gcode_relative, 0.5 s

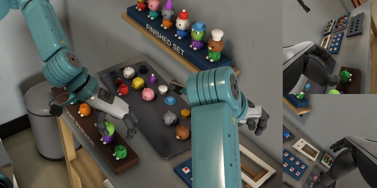R 569 -274 250, 0 0 -100, 100 0 0, 96, tips 15 -12 123, 21 106 124, 4 106 125. L 444 -19 121, 8 -3 -100, -72 69 -8, 44, tips 15 -17 125, 24 -76 125, 6 -76 125. Base. Camera 120 -591 832, 43 61 -66, 82 -57 0

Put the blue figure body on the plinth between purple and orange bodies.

T2 G91 G1 X120.0 Y-23.0 Z-15.2 A5.9 B-9.1 C-11.9 S43.9
